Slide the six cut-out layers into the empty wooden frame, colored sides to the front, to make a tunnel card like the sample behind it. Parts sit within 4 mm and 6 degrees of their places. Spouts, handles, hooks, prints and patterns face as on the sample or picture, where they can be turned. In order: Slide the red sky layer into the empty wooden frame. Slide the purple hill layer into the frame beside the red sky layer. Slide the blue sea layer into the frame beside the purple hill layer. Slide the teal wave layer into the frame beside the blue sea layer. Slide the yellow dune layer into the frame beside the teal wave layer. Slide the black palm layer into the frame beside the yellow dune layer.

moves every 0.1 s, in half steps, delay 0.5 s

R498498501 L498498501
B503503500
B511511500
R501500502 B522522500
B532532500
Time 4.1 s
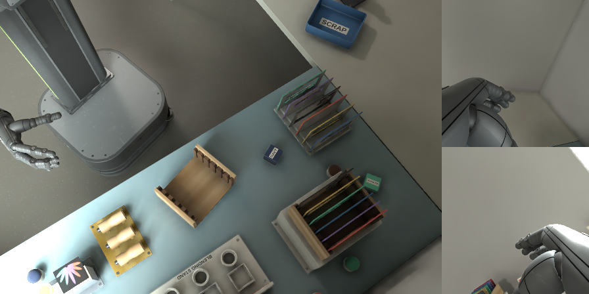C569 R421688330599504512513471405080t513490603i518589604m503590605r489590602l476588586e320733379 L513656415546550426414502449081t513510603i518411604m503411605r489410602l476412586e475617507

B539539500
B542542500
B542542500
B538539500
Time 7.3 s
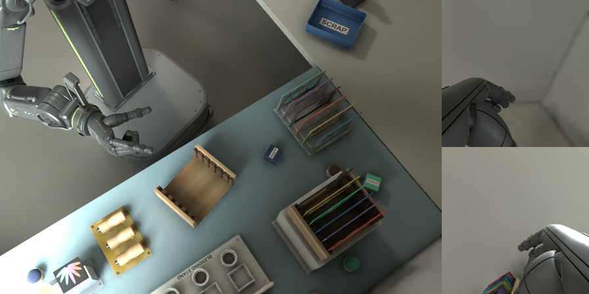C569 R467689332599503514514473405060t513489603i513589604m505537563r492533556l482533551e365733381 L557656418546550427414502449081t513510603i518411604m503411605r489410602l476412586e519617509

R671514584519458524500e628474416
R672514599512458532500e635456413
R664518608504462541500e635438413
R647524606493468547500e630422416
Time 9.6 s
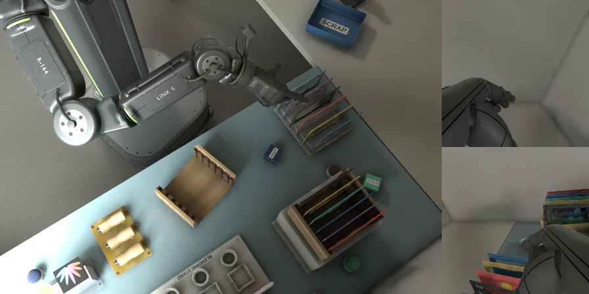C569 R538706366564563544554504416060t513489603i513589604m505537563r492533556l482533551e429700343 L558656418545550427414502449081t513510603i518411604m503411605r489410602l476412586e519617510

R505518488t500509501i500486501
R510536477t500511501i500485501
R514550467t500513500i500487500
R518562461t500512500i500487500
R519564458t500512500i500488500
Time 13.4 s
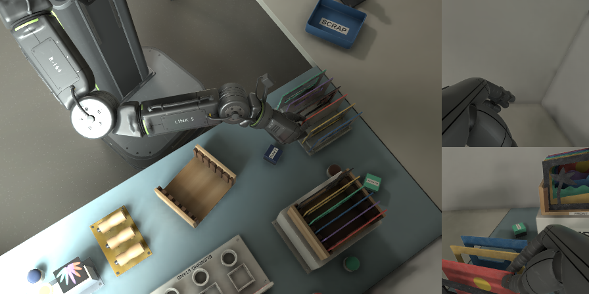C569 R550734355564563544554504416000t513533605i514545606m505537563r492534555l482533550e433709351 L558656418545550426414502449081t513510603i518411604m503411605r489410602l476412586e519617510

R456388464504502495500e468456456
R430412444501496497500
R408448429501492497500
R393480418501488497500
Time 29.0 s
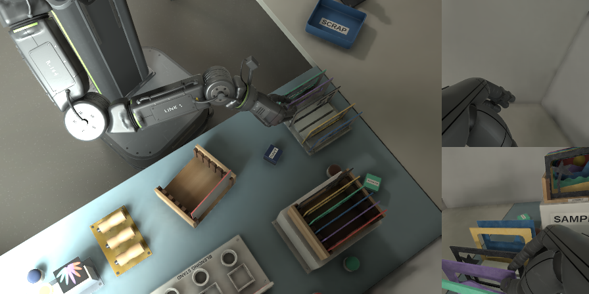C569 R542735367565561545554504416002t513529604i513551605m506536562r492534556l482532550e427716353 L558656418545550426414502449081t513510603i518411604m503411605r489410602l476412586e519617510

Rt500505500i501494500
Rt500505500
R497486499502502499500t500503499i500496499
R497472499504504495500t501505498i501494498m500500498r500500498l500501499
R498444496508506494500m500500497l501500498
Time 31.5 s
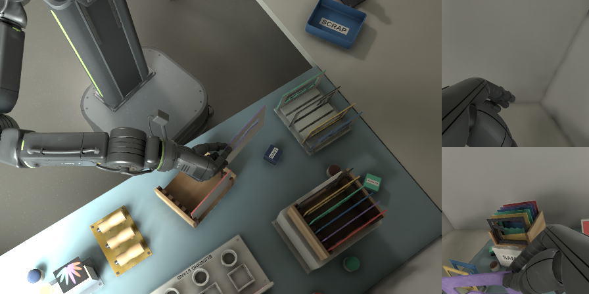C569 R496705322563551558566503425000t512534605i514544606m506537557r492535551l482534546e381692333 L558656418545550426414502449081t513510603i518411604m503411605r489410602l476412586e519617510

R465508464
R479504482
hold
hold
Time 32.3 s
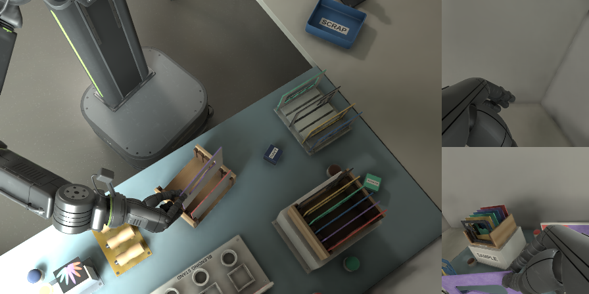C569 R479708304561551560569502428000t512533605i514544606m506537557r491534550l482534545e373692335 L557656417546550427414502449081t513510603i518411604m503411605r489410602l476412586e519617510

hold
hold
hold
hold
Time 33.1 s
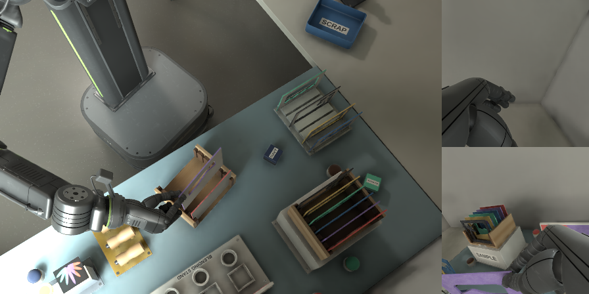C569 R479708304561551560569502428000t512533605i514544606m506537557r491534550l482534545e373692335 L558656417546550427414502449081t513510603i518411604m503411605r489410602l476412586e519617510

R499552503
R499538503t503508497i501494498
R498526501
R498518501e503502501
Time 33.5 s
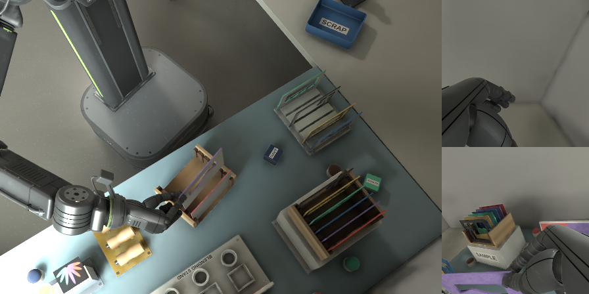C569 R479711304563549560568504427000t512533605i514544606m506537557r491534550l482534545e373693336 L557656418546550427414502449081t513510603i518411604m503411605r489410602l476412586e519617510

R499510503494500506500
R502504504486500512500
R504500507482500517500
R505498509483500516500
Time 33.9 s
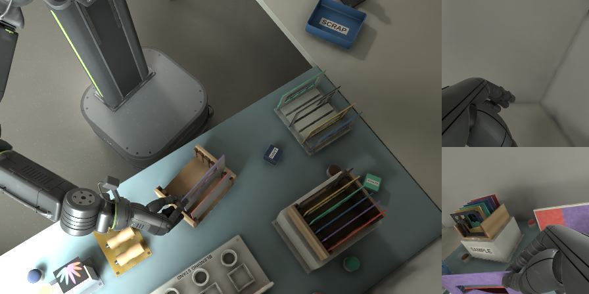C569 R479720304564547560566507425000t513533605i514544606m506537557r491534550l482534545e374697337 L558656417546550427414502449081t513510603i518411604m503411605r489410602l476412586e519617510

R505498509489500510500
hold
Rt501509498i501496499
hold
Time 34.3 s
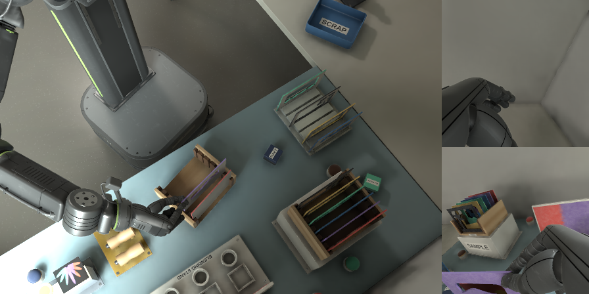C569 R480722304561554557565506424000t514533605i514543605m506537557r491534550l482534545e374694336 L557656417546550427414502449081t513510603i518411604m503411605r489410602l476412586e519617510

hold
R498498496504498495500
R499496494508496494500t500508497i500493498
R503498496503496496500
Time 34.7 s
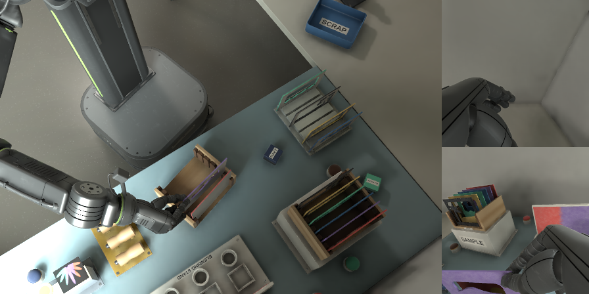C569 R480722305559560555565505424000t514533605i514543605m506537557r491534550l482534545e374693336 L558656418546550427414502449081t513510603i518411604m503411605r489410602l476412586e519617510

R505500502495496503500
hold
hold
R499498503498500501500
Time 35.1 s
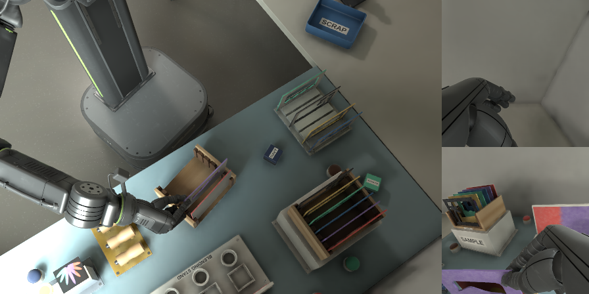C569 R480722304559557557566506425000t513534605i514545606m506537557r491534550l482534545e374694336 L557656418546550427414502449081t513510603i518411604m503411605r489410602l476412586e519617510

hold
hold
R496506505498502496500
R492518506498502492500
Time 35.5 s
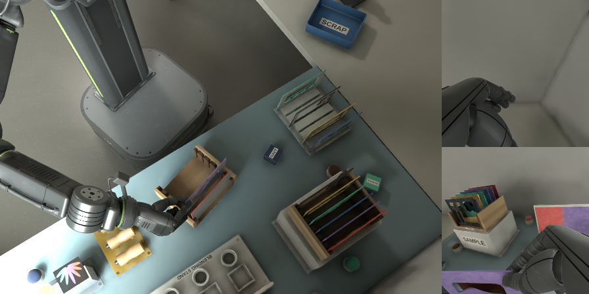C569 R481722304558559556567505426000t513534605i514545606m506537557r491534550l482534545e375694335 L558656418546550427414502449081t513510603i518411604m503411605r489410602l476412586e519617510

R491532505497502490500
R492544502501502493500
R496550500
R497548499503500496500
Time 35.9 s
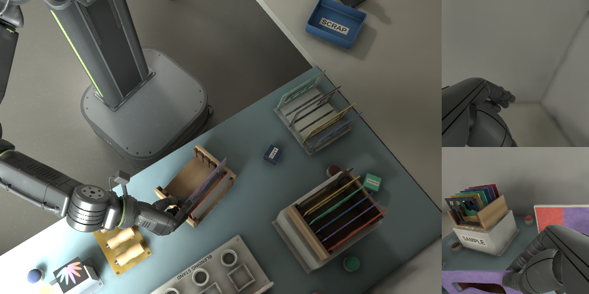C569 R481722304558560556567505426000t513534605i514545606m506537557r491534550l482534545e375694335 L557656417546550427414502449081t513510603i518411604m503411605r489410602l476412586e519617510

R498538501
R497526499
hold
R498506501
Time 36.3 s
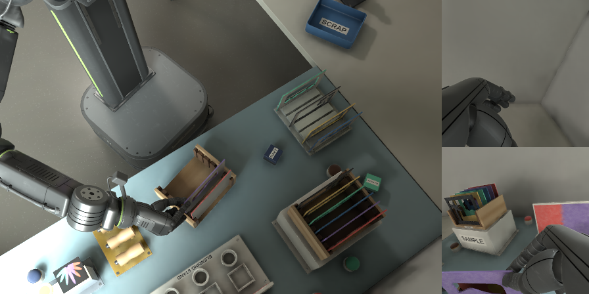C569 R480728305561557555566501425000t513534605i514545606m506537557r491534550l482534545e374698337 L557656418546550427414502449081t513510603i518411604m503411605r489410602l476412586e519617510

hold
R499500503
hold
Rt501506498i501495498
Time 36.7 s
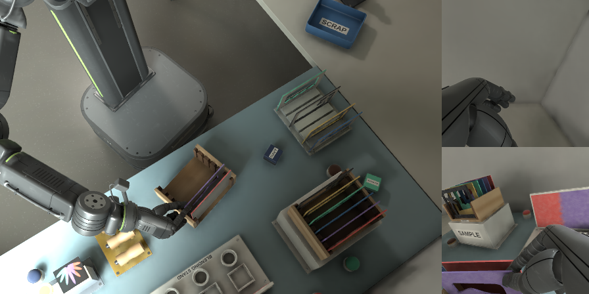C569 R479734304562556556566501425000t513534605i514545606m506537557r491534550l482534545e375701339 L558656417546550427414502449081t513510603i518411604m503411605r489410602l476412586e519617510

Rt500502500i500498500
Rt500499500i500501500
Rt500499500
Rt500498499i500502500
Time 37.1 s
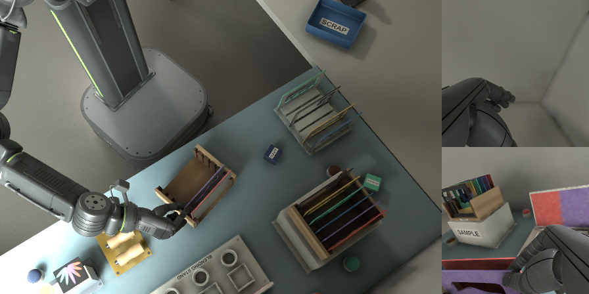C569 R479734304562556556566501425000t513534605i514545606m506537557r491534550l482534545e375701339 L557656418546550427414502449081t513510603i518411604m503411605r489410602l476412586e519617510

Rt500497500i500502500
Rt500494500i499506500m500500501r500500501l500500501
Rt500496500i499505500m500500503r500500502
Ri500503500m500500504l500500502
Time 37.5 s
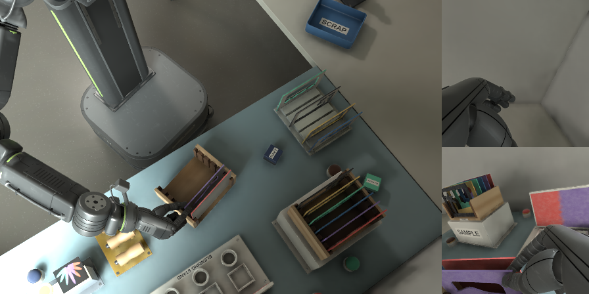C569 R479734304562556556566501425000t513533605i514546606m506537557r491534550l482534545e375701339 L557656418546550427414502449081t513510603i518411604m503411605r489410602l476412586e519617510

Ri500500499m500499503r500500502l500500502
Rm500500502
R496498502r500500502l500500501
R494496501m500501501l500500501
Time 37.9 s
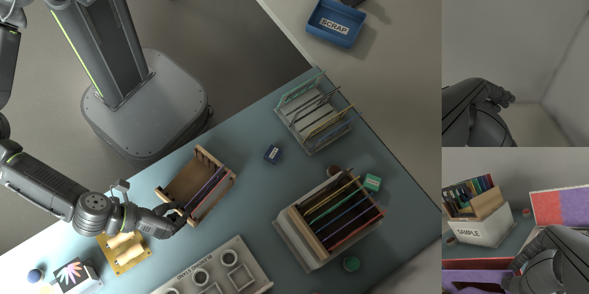C569 R479735304562556556566501425003t513528605i513551606m506536558r491534551l482534546e375701339 L558656417546550427414502449081t513510603i518411604m503411605r489410602l476412586e519617510

R488488495r500500502
R485478490l501500501
R492458489
R506444494500502500500
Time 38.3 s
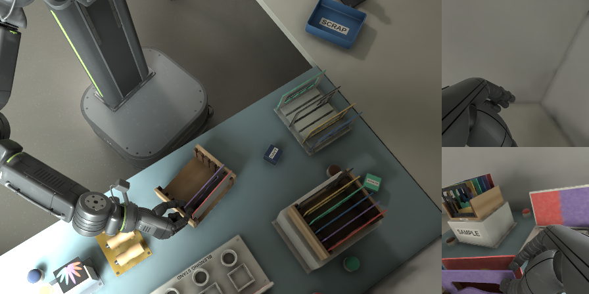C569 R479735304562556556566501425003t513528605i513550605m506536561r491534553l481534548e375701339 L557656418546550427414502449081t513510603i518411604m503411605r489410602l476412586e519617510

R544440515501504502500l500499501e519470481
R581446538499506503500
R610462557499506503500
R621478565497506504500
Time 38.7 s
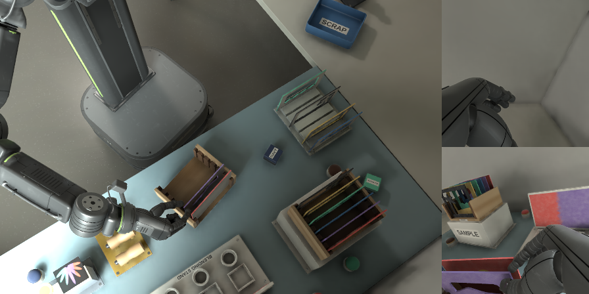C569 R478733303562556556566501425003t513528605i513551605m506537562r491534555l482534549e374700338 L557656418546550427414502449081t513510603i518411604m503411605r489410602l476412586e519617510

R624488568497508504500
R624494568497508504500
R624494568497508504500
R624496568497508504500
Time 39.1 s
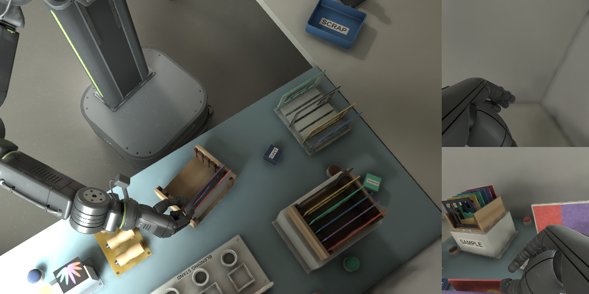C569 R486723306562557554565502424003t513528605i513551605m506537562r491534555l482533550e379695335 L557656417546550427414502448081t513510603i518411604m503411605r489410602l476412586e519617509

R625498565497510504500
R625498565497510504500
R623498566497510504500e624510534
R621502565497508504500
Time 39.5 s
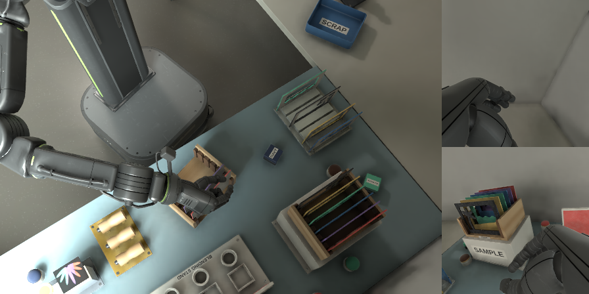C569 R507722317563559551561503421003t513528605i513551605m506537562r491534555l482533550e395697334 L558656418546550427414502448081t513510603i518411604m503411605r489410602l476412586e519617509

R613512560499508503500
R601526555499508503500
R575546544
R551558532
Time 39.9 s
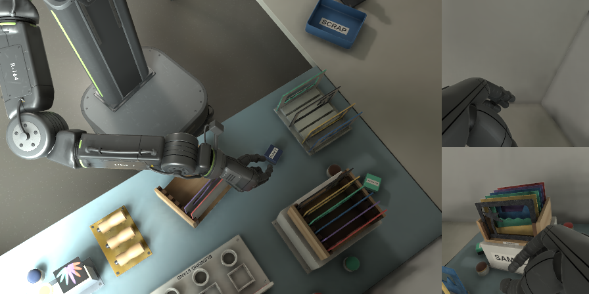C569 R532722329564561547557503418003t513528605i513551605m506537562r491534555l482533550e416701338 L558656418546550427414502448081t513510603i518411604m503411605r489410602l476412586e519617510

R532556522
R522542516
R518528513
R515520512
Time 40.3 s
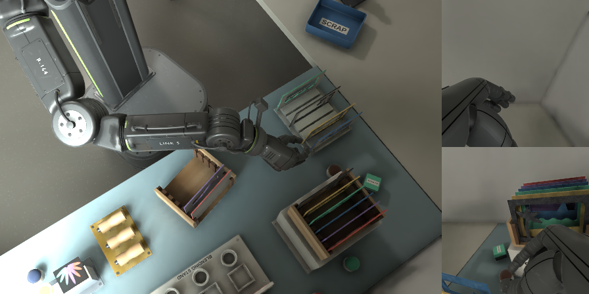C569 R550725339564562544554504416003t513528605i513551605m506537562r491534555l482533550e434701346 L558656418546550427414502448081t513510603i518411604m503411605r489410602l476412586e519617510

R509512509
hold
hold
hold
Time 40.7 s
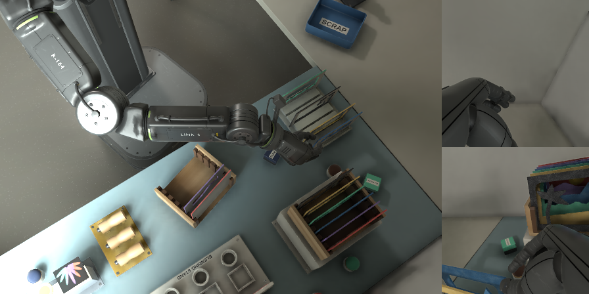C569 R555733342565563544554504416003t513528605i513551605m506537562r491534555l482533550e440704352 L558656418546550427414502448081t513510603i518411604m503411605r489410602l476412586e519617510

hold
hold
R496498500
hold
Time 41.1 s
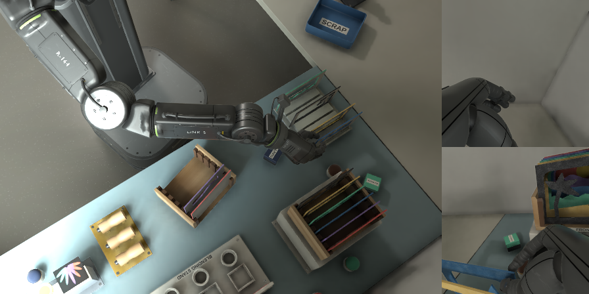C569 R557735343565563544553504416003t513528605i513551605m506537562r491534555l482533550e441704354 L558656418545550426414502449081t513510603i518411604m503411605r489410602l476412586e519617510

R495498498
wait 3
Rt500503500i500499501
Rt500505500i501496501
Rt500505500i501495500
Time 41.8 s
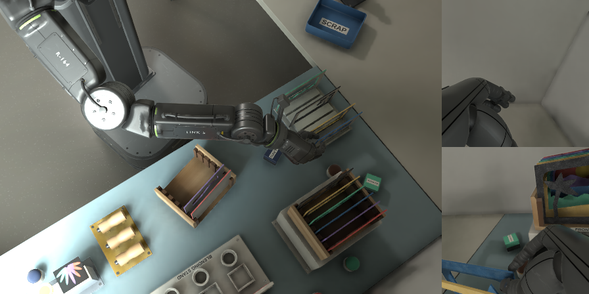C569 R557735343565563544553504415003t513528605i513551605m506537562r491534555l482533550e441704353 L558656418545550426414502449081t513510603i518411604m503411605r489410602l476412586e519617510

Rt500505500i501493499
R498496501t500505500i501494499
R498486501502502499500t500504498i500495498
R497470499505504497500t500505498i500495498m500500497r500500498l501500498
R496444497508508494500t500507497i501493498e494486485
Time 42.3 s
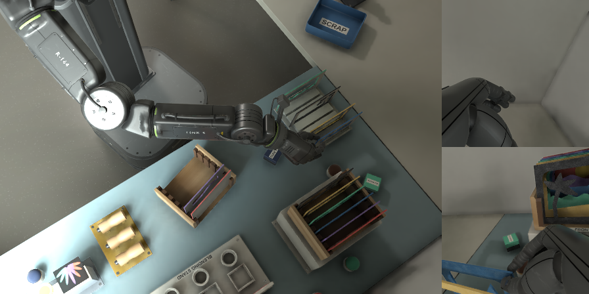C569 R557735343565563544553504415000t513532605i514547606m506537562r491534555l482533550e441704353 L558656418545550426414502449081t513510603i518411604m503411605r489410602l476412586e519617510

R494418492511510490500r500500498
R485396485509508491500t501507498m500500497r500500498l500500498
R474386477508504494500r500500498
R451392467504500495500
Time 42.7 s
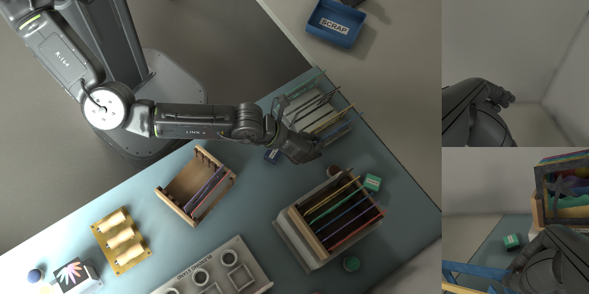C569 R557733343565562544553504415000t513533605i514545605m506537561r491534555l482533550e441704353 L558656418545550427414502449081t513510603i518411604m503411605r489410602l476412586e519617510

R428410461503496496500
R402440457501490497500r500501498l500501499
R384470455499486498500e392492446
R374488454498484496500e379494451
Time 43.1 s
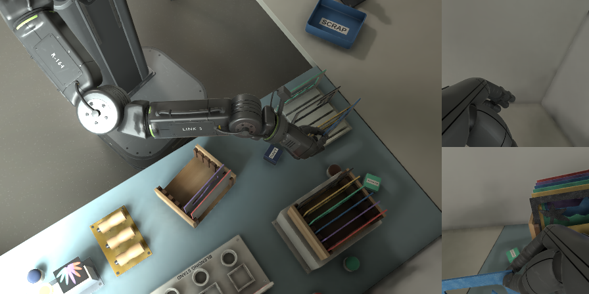C569 R555715340570556544549507413000t512534604i514545606m506537557r492534552l482533547e438700349 L558656418545550426414502449081t513510603i518411604m503411605r489410602l476412586e519617510

R371498453500484496500e375494460
R371500453500484496500e378492470
R372502455501484497500e380486478
R372500455501486497500
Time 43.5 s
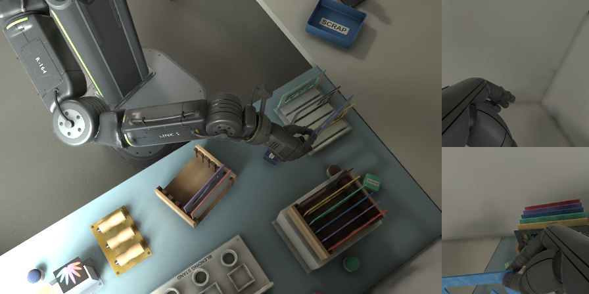C569 R539705333569555547553506415000t512534604i514545606m506537557r492535550l482534546e425698340 L558656418545550426414502449081t513510603i518411604m503411605r489410602l476412586e519617510

R372500455501486497500
R374500454501486497500
R378500454501486497500
R385504454501488497500
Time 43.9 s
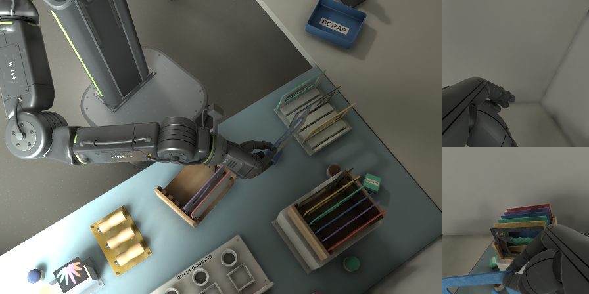C569 R520705326566554552559505420000t512534604i514545606m506537557r492535550l482534546e403696334 L558656418545550426414502449081t513510603i518411604m503411605r489410602l476412586e519617510

R392508455
R402512457499494498500
R411512461
R431512469
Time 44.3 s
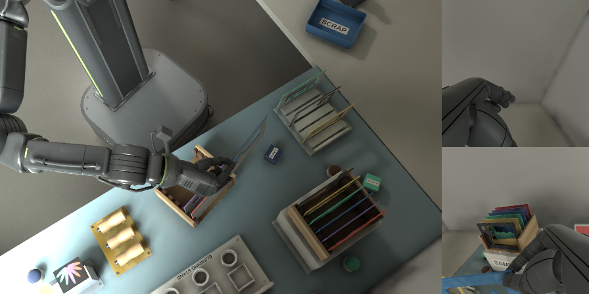C569 R499705318563553557565504424000t512534604i514545606m506537557r492535550l482534546e384693333 L557656418545550426414502449081t513510603i518411604m503411605r489410602l476412586e519617510

R450508479
R474504489t502506499m500500499
hold
R496500500
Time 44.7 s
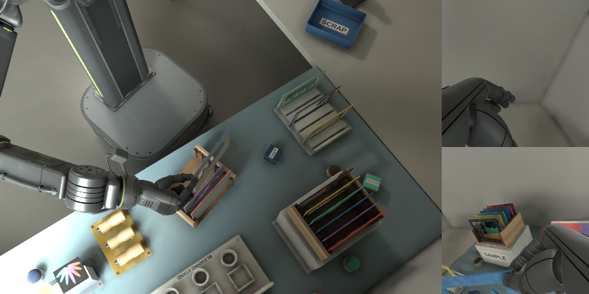C569 R480707309561552560568503427000t512534604i514545606m506537557r492535550l482534546e372691336 L557656418545550426414502449081t513510603i518411604m503411605r489410602l476412586e519617510

hold
hold
R499498503
hold
